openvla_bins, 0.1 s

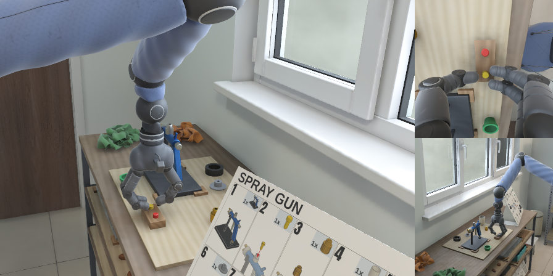R -145 175 1120, -4 94 35, -95 7 -31, 19, tips 0 -21 159, 15 20 160, -15 20 160. Camera 603, 3 -94 -35

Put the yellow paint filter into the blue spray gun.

128 130 128 128 128 128 32 128 128 128 128 128 128 128 128 128
